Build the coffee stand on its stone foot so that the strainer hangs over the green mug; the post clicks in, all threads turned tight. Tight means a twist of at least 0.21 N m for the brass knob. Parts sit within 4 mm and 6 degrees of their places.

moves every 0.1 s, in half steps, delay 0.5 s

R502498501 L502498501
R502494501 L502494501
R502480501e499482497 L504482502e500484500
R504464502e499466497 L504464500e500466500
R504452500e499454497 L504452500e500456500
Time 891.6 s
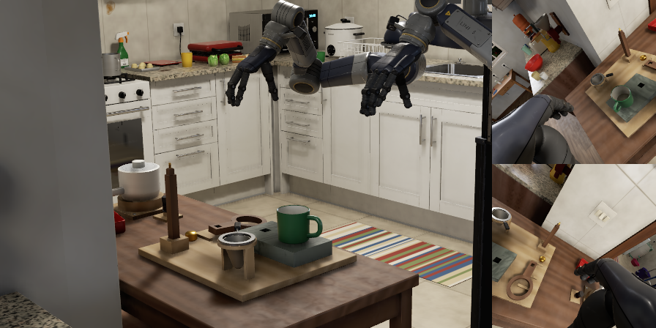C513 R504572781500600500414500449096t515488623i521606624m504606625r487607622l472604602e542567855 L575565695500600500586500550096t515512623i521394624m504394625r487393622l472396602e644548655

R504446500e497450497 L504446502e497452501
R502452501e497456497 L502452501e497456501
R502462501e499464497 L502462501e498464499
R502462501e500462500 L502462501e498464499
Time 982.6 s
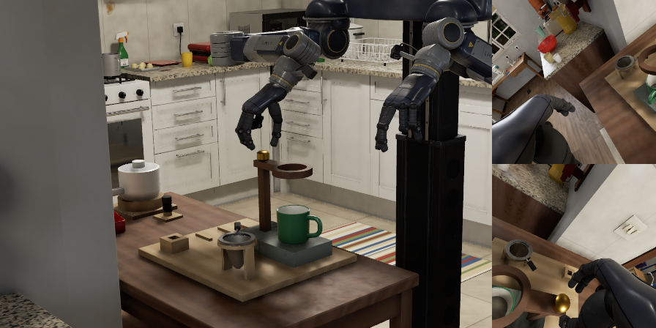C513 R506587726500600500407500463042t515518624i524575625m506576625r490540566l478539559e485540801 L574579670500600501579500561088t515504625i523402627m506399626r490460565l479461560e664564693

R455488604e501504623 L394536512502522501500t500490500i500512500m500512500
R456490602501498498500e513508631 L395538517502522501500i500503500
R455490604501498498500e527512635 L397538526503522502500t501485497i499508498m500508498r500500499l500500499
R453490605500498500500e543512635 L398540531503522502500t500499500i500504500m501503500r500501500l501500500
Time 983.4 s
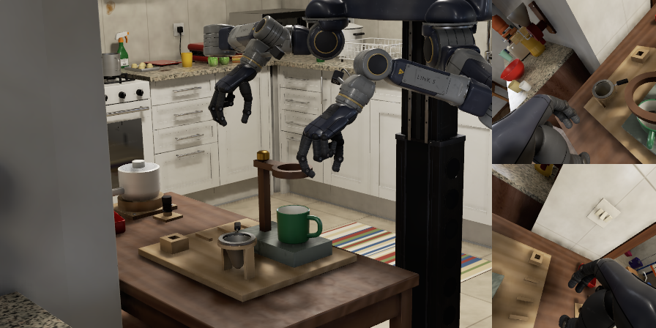C513 R487581765500600500408500460043t515518624i524575625m506576625r490540566l478539559e482540852 L532594671502600505594496535043t515482625i524424626m506425625r490460566l479461560e628565679

R469494573 L422552550502520501500t499510502i501495501r500500501l500500501
R478496550 L435554547502518501500m500498501
R488498528 L455548538502514501500e451510522
R498498511502498501500 L476538523502510501500
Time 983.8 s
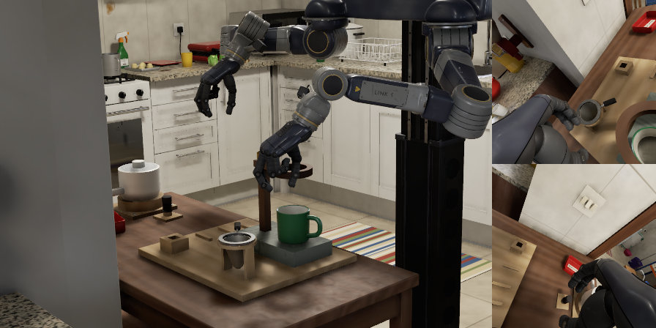C513 R475579790500600500409500458043t515518624i524575625m506576625r490540566l478539559e497544879 L508605680504600507599495516021t516469622i523433624m506433624r490460565l478461559e609566681

R504498500 L492524509502506501500
R506498499500500500500 L501510503
hold
hold
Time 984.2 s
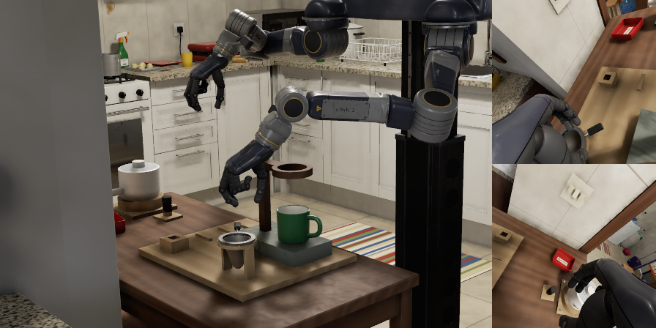C513 R470578802500600500409500458043t515518624i524575625m506576625r490540566l478539559e507548889 L494615690505600508600495504036t515478624i524428626m507428625r490460566l478461560e595569686

hold
hold
hold
R505498496 L504498498
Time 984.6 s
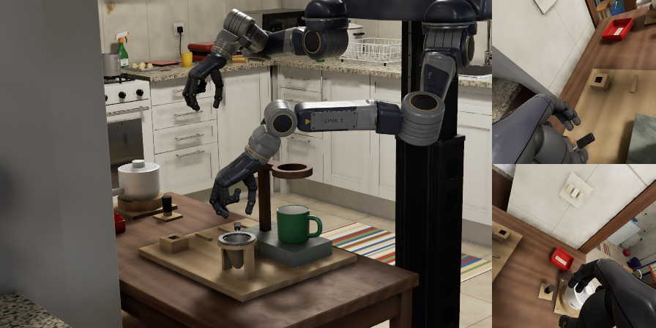C513 R470578802500600500409500458043t515518624i524575625m506576625r490540566l478539559e507548889 L492620692505599509600495500036t515479624i524428626m506428626r490460566l478461560e593570687

hold
L504498498
R503498499
hold
L504500500t500496500i500504500m500504500
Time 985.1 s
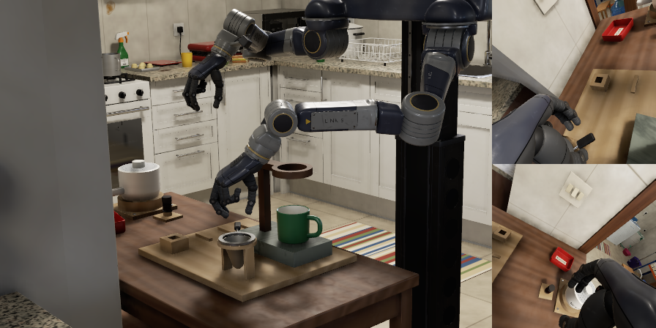C513 R470578802500600500409500458043t515518624i524575625m506576625r490540566l478539559e507548889 L492620692505599509600495500036t515479624i524428626m506428626r490460566l478461560e593570687

L503508502t501495499i500503499m500503499l501500499
L502518501t500498500i500503500m500503500l501500500
L502526501498500499500t500496499i499502499m500502499l500500499
L502530501t500500501i500501500m500502500l500500501
L502528501t500499500l500500499
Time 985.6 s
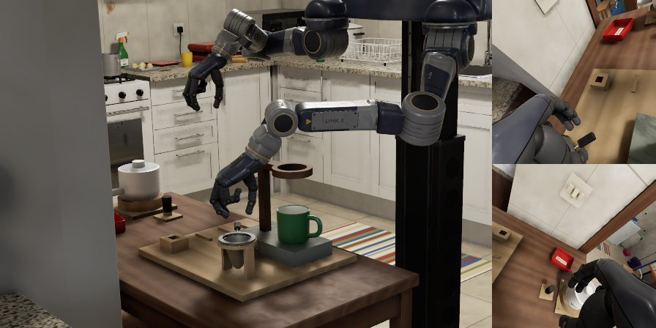C513 R470578802500600500409500458043t515518624i524575625m506576625r490540566l478539559e507548888 L492620691505599509600495500035t515478624i524428626m506429626r490460566l478461560e593570687

L503522499t500494499i500503500m500503499r500500498
L504512500t500499500i500499500m499500500r499500500l501500500
Lt500494499i500502500m500503499r500500499l500500499
Lt500502501i500500501m500500501r500500501l500500501
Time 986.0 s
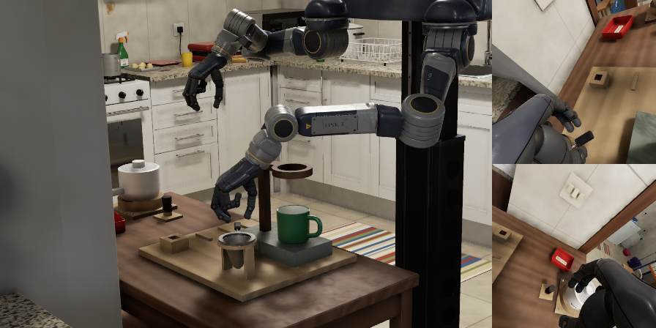C513 R470578802500600500409500458043t515518624i524575625m506576625r490540566l478539559e507548888 L492625692506599508600494500027t515474624i523432625m506432625r490460566l479461559e593573689

Lt500498500i500501500m500501500r501500500l500500499
L502498501t500501501i500501500m500501501r500500501l500500501
Lt500497500i500505500m500504500
Lt500497500i500504500m500504500
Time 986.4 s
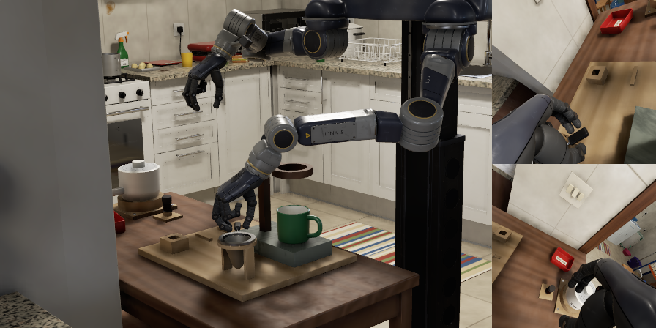C513 R470578802500600500409500458043t515518624i524575625m506576625r490540566l478539559e507548888 L492628692506599508600494500023t515471624i524432625m506434625r490460565l479461559e593574689

Lt500496500i500505500m500505500
Lt500497500i500505500m500504500
Lt500497500i500505500m500505500
Lt500501500i500505500m500499500
Lt500496499i500501499m500501499
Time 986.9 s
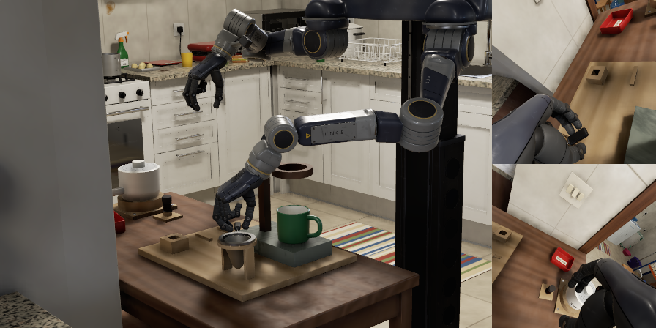C513 R470578802500600500409500458043t515518624i524575625m506576625r490540566l478539559e507548888 L492628692506600508600494500015t515468624i524437625m506438625r490460566l478461560e593574689

Lt501489497i499503499m500504498r500500498l501500498
Lt502482494i498506497m500508496r500500497
Li498508497l501500497
Lm499509497r500500497
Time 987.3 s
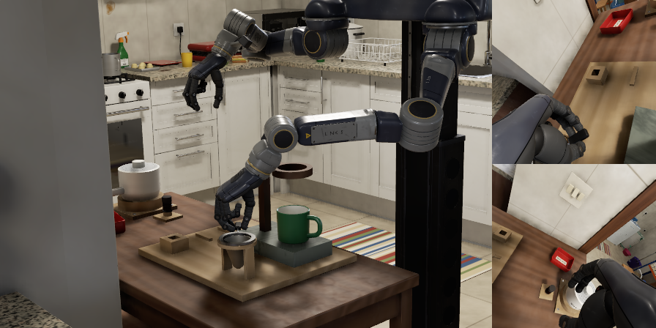C513 R470578802500600500409500458043t515518624i524575625m506576625r490540566l478539559e507548888 L492628692506600508600494500012t515468625i524442626m506440625r490460566l478461560e593574689

Lt501484495r500500497l501500497
L503498499499498502500r500500497
Li499508497r500500497l500500498
L503498499500502500500r500500497l500500498
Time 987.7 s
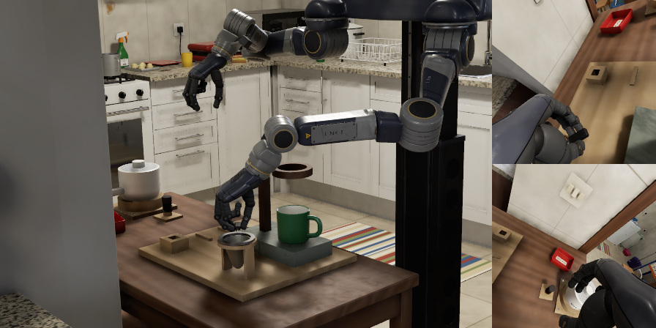C513 R470578802500600500409500458043t515518624i524575625m506576625r490540566l478539559e507548888 L492628692506600508600494500009t515465624i523441625m507441625r490460563l479461557e593574689

hold
Lm500508496r500499498l500499498
hold
hold
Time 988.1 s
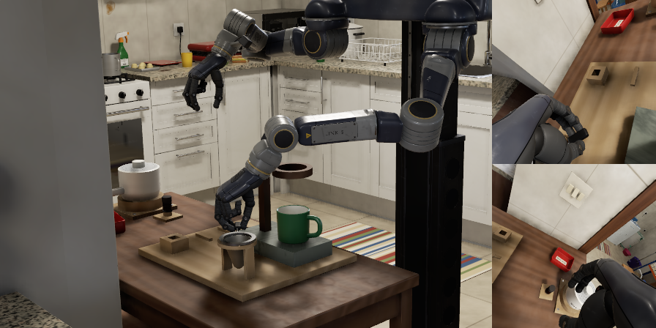C513 R470578802500600500409500458043t515518624i524575625m506576625r490540566l478539559e507548888 L492628692505600508600495501009t515465624i523441625m506441625r490460560l479461555e593574689

L503482502r499499499l500499499
L503464502
L503446499e497470486
L503434499r500499499l500499499
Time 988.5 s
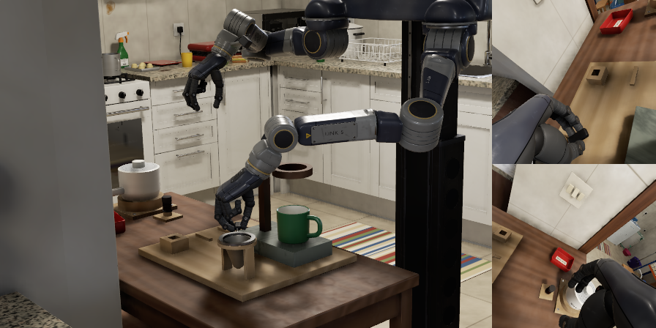C513 R470578802500600500409500458043t515518624i524575625m506576625r490540566l478539559e507548888 L492628692505600508600495500009t515466624i524442625m507442625r490459558l479460552e593574689

L504434500500502500500
L504442500500508500500
L508442503500514500500
L512434507500522500500
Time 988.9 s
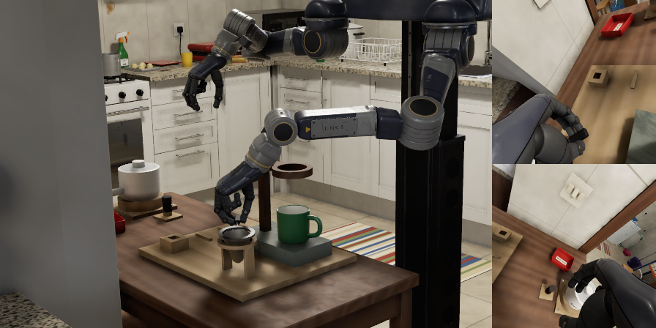C513 R470578802500600500409500458043t515518624i524575625m506576625r490540566l478539559e507548888 L492621692505600508600495500009t515466624i524442625m507441625r490459557l478459551e593571688

L527420514500530500500e504464486
L543410522500536500500e513462482
L560412528500538500500e521470482
L573418534503540499500e527478484
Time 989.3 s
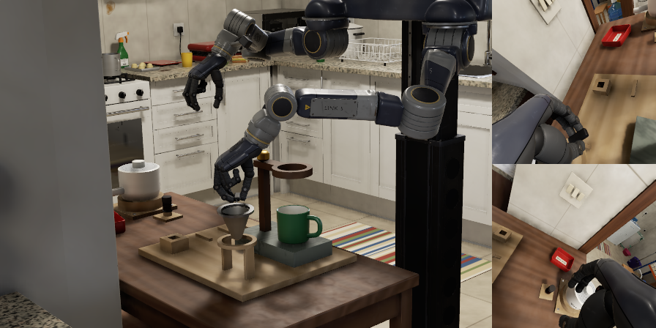C513 R470578802500600500409500458043t515518624i524575625m506576625r490540566l478539559e507548888 L492608692506600507600495494009t515466624i524442625m507441625r490458556l478458551e592565685

L582428539503540499500e533484485
L589440543501540498500e536490487
L594452546501540498500e538494488
L597462548501540498500e541502490
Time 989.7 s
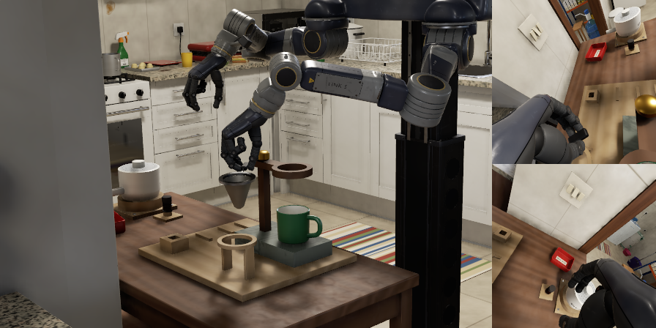C513 R470578802500600500409500458043t515518624i524575625m506576625r490540566l478539559e507548888 L500590696507600505595495469009t515466624i524442625m507441625r490458556l478458551e595558682

L592478545501536498500e539510494
L582492539503532499500e534516498
L556508528503522499500
L531518515501514498500
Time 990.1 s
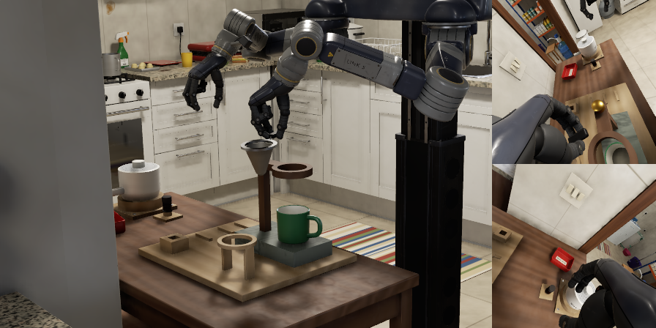C513 R470578802500600500409500458043t515518624i524575625m506576625r490540566l478539559e507548888 L521575707509600503579495439009t515466624i524442625m507441625r490458556l478458551e604556679

L513516506
hold
hold
hold
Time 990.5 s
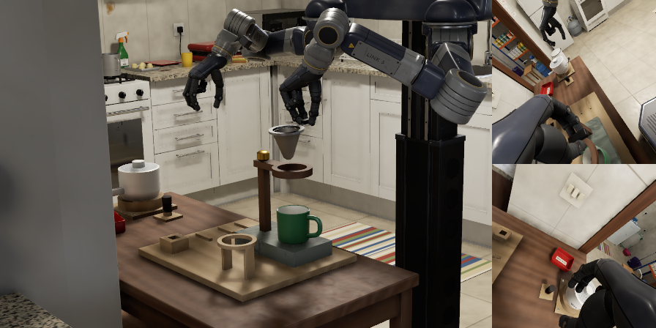C513 R470578802500600500409500458043t515518624i524575625m506576625r490540566l478539559e507548888 L536575714509600502565495424009t515466624i524442625m507441625r490458556l478458551e612559678

L503516502498500503500
L502534504496498507500
L502544504495498508500
L503548502495498508500t502483494i499507498r500499500
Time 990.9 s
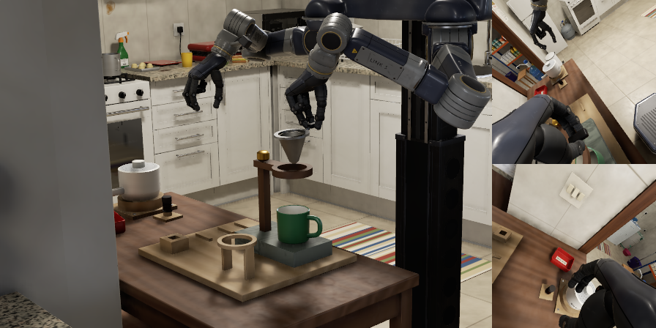C513 R470578802500600500409500458043t515518624i524575625m506576625r490540566l478539559e507548888 L536576714510599502564495423009t515466624i524442625m507441625r490458556l478458551e612560678

L503550502e520530510
L503546502e514524508
L502536501e509520508
L502528501e506514506
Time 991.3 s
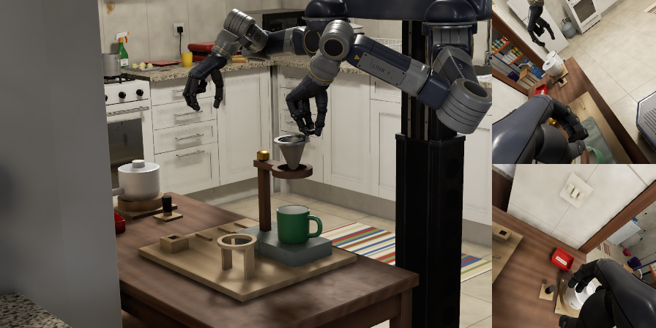C513 R470578802500600500409500458043t515518624i524575625m506576625r490540566l478539559e507548888 L536584714505600499565495424009t515466624i524442625m507441625r490458556l478458551e615565679

L503520499
L502512501
L502504501
hold
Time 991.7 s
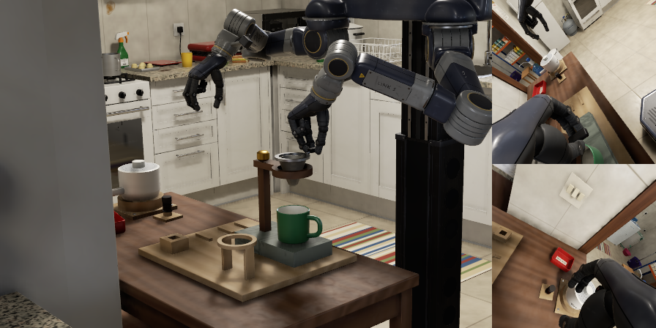C513 R470578802500600500409500458043t515518624i524575625m506576625r490540566l478539559e507548888 L536593714504600498565496424009t515465624i524441625m507441625r490457556l478458551e618571681

hold
L503500499500498500500t501488496i499505498m499507497
Lt500496499i500502499m500502499
Lt500501500i500499500m500499500
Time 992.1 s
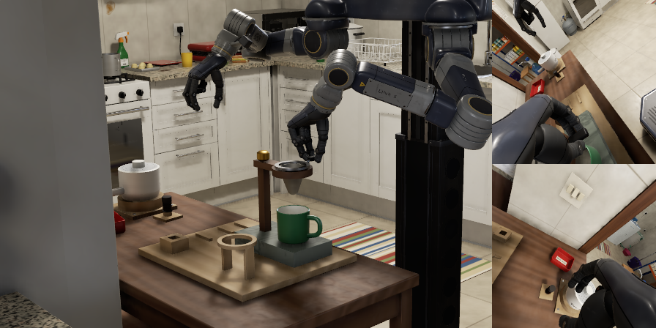C513 R470578802500600500409500458043t515518624i524575625m506576625r490540566l478539559e507548888 L536596714504600498565496424009t515465624i524441625m507441625r490457556l478458551e619572682

Lt500502500i500498500m500498500
L502498501499502502500t500503500i500497500m500497500
L502496501t500504500i500496500m500496500
L503484502500500500500t500507500i500493500m500493500r500501502l500502504
L506470501t500505500r500502506l500501503
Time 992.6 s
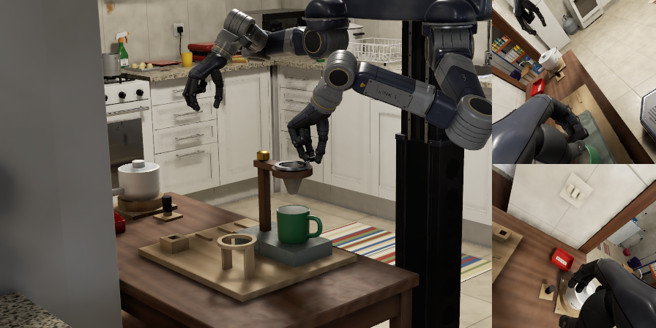C513 R470578802500600500409500458043t515518624i524575625m506576625r490540566l478539559e507548888 L536596714504600498566496425011t515466624i524441625m506441625r490457556l478458551e619572682

L513450498r500501504l501502506
L528438496l501500503
L555438492r500500502l500500503
L579448486l500500502e555484494
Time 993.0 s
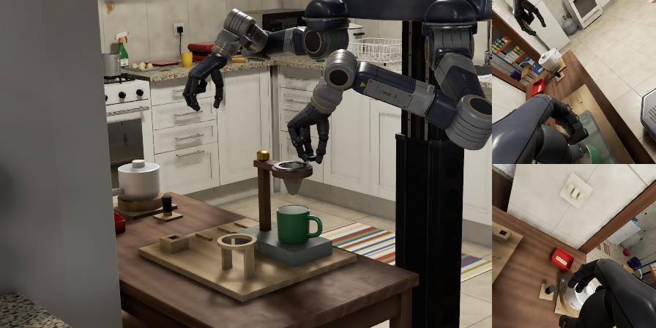C513 R470578802500600500409500458043t515518624i524575625m506576625r490540566l478539559e507548888 L536596714504600498565496424018t515470624i524437625m507437625r490457556l478458551e619572682

L593464483r500500502e572492502
L599478481r500500502
L592490484r500500502l501500501
L576496488r500500502e571502518
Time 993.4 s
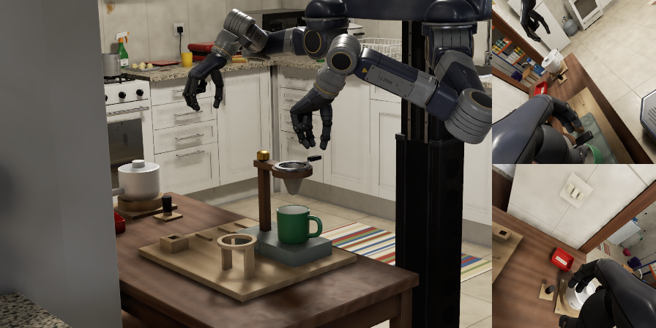C513 R470578802500600500409500458043t515518624i524575625m506576625r490540566l478539559e507548888 L540584714504600498565496424027t515474624i524432625m506432625r490459561l479460556e621567680

L555498492e561484512
L536500494r500501501l500501501e541486509
L518502497r500501501
hold
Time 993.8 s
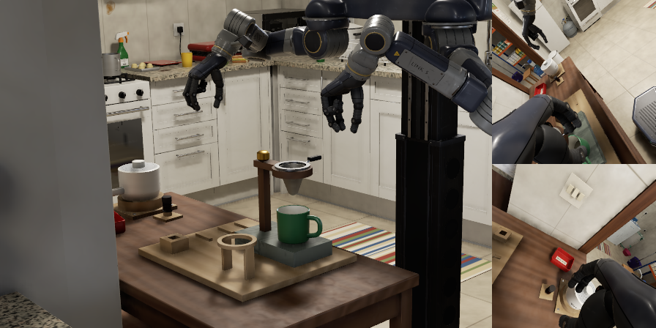C513 R470578802500600500409500458043t515518624i524575625m506576625r490540566l478539559e507548888 L563577710503600498566496425027t515474624i524432625m506432625r490459564l478460558e638568682

L502500501
hold
hold
hold
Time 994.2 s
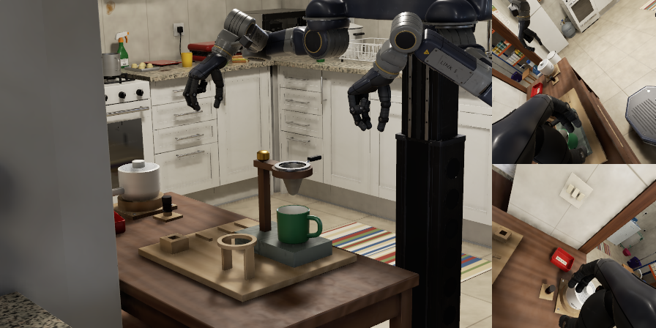C513 R470578802500600500409500458043t515518624i524575625m506576625r490540566l478539559e507548888 L571577708504600498565496424027t515474624i524432625m506432625r490460566l479461560e648566685

hold
hold
hold
hold
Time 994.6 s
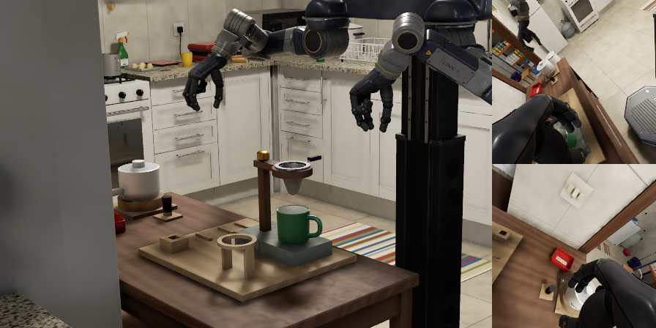C513 R470578801500600500409500458043t515518624i524575625m506576625r490540566l478539559e507548888 L571577708504600498565496424027t515474624i524432625m506432625r490460566l479461560e648566685

hold
hold
hold
hold
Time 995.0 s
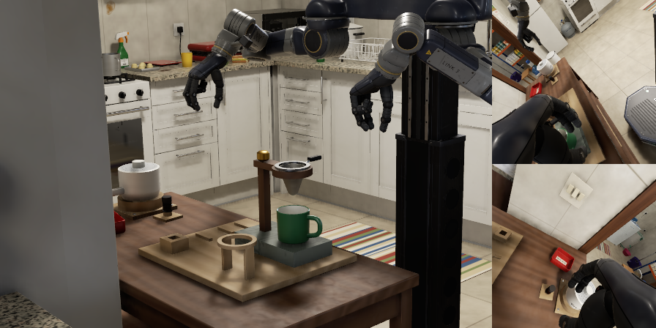C513 R470578802500600500409500458043t515518624i524575625m506576625r490540566l478539559e507548888 L571577708504600498565496424027t515474624i524432625m506432625r490460566l479461560e648566685

hold
hold
hold
hold
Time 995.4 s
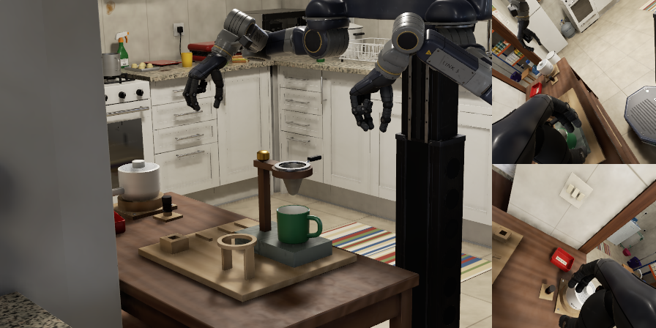C513 R470578801500600500409500458043t515518624i524575625m506576625r490540566l478539559e507548888 L571577708504600498565496424027t515474624i524432625m506432625r490460566l479461560e648566685

done
